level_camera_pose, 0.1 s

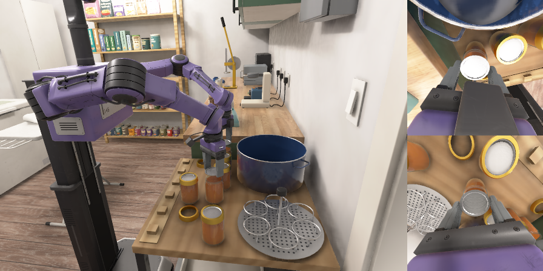R 16 449 789, 0 100 0, -58 0 82, 65. L 80 448 1063, 0 100 0, -63 0 -77, 65. Base. Camera 586, -2 36 93, 100 5 0
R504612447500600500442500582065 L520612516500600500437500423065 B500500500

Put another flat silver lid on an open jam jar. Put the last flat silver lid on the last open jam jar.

R504617447500600500442500582058 L520617516500600500437500423058
